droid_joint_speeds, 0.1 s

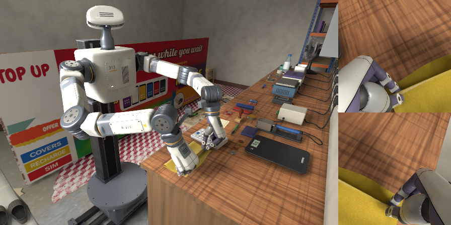R joints 69 27 -52 62 63 -83 32, 691 -179 156, -33 26 -91, 94 1 -34, 0, tips 14 38 126, 17 52 126, 6 44 68, -10 41 61, -22 40 55. L joints 84 7 -82 50 77 -70 51, 692 -21 157, -33 -26 -91, -94 0 34, 0, tips 15 -39 125, 17 -52 126, 6 -45 65, -10 -42 57, -22 -41 52. Torso joints 646. Base. Camera 974 -635 622, -56 71 -43, 78 62 2

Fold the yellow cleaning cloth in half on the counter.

[0.03, -0.03, 0.00, -0.04, 0.00, -0.01, 0.00, 1.00, 0.000, -0.030, 0.000, -0.010, 0.030, 0.000, 0.000, 0.000, 0.020, 0.000, 0.000, 0.010, 0.000, -0.010, 0.020, 0.02, -0.03, 0.02, -0.06, 0.01, -0.02, -0.03, 1.00, 0.000, 0.040, 0.010, 0.000, -0.060, 0.020, 0.000, 0.000, 0.040, 0.000, 0.030, 0.020, 0.000, 0.010, 0.020, 0.000, 0.000, 0.000, 0.00]
